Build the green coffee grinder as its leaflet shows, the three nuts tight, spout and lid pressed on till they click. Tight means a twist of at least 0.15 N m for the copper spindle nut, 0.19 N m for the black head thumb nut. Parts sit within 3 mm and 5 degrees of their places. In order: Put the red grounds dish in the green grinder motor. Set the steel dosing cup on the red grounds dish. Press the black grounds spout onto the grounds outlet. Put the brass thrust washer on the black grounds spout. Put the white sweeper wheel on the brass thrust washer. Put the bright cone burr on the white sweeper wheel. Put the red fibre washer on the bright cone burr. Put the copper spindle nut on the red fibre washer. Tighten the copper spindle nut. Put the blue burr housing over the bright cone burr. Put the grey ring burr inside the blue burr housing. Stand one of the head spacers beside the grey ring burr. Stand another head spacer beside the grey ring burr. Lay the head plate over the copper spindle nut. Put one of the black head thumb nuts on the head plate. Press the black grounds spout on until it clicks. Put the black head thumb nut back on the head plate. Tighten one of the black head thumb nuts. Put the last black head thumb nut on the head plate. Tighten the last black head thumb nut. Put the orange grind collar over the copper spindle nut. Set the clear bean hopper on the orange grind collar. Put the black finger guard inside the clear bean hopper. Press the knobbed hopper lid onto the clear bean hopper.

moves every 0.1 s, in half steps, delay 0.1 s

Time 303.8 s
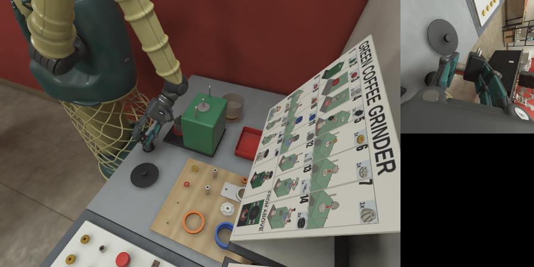C548 R441648383440559445432427495045e436501405

R526492557490480528500e562530573
R532496556489480527500e562536576
R534500553489480527500e561540574
R534502553489480527500e555542572
R534500550489480527500e548544564
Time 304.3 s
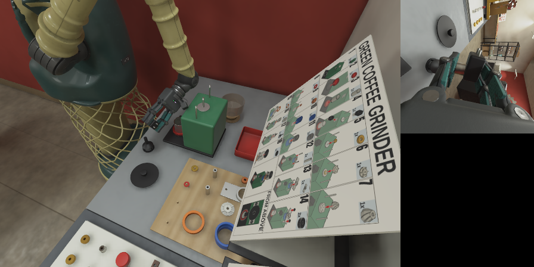C548 R450647398440537429455411492045e452511425

R534500550489480527500e546550532
R532500549490480528500e543550519
R532500546490478528500e540546540
R531500548489478527500e538548536
R531498551487480526500e536552516
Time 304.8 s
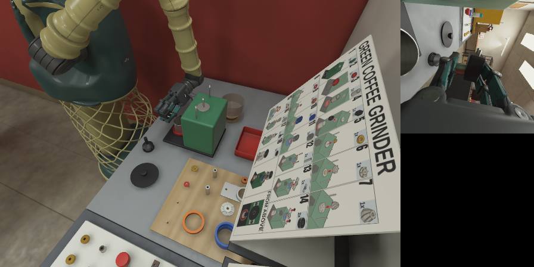C548 R459647412449515415481402494045e463524435

R529500544490482525500e531546522
R525500530491484521500e522534533
R522498520492486517500
R522498508496492512500
R522500498498496506500
